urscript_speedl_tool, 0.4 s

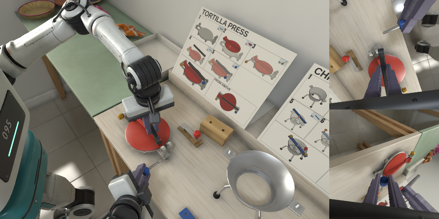R -64 633 322, 11 58 81, -43 -70 56, 21. L -41 584 445, 2 99 15, -92 7 -39, 13. Base. Camera 742, 0 74 67, 100 0 0

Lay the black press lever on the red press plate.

speedl(in_tool([0.037, 0.014, 0.139, 0.00, 0.00, 0.00]), a=5) # right
rq_move(255) # right
speedl(in_tool([-0.013, -0.048, 0.120, -0.22, -0.10, -0.48]), a=5) # left
rq_move(253) # left
set_base([0.000, 0.000, 0.000])
